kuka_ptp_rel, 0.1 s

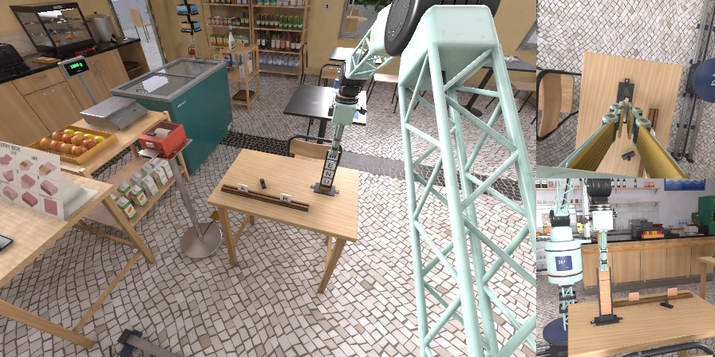R joints -12 53 71 0 57 -78, 971 193 268, -1 0 -100, -100 1 1, 5. Torso joints 205. Base. Camera 60 235 880, 70 22 -68, 30 -95 0

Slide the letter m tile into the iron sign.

GRIP(0.0)
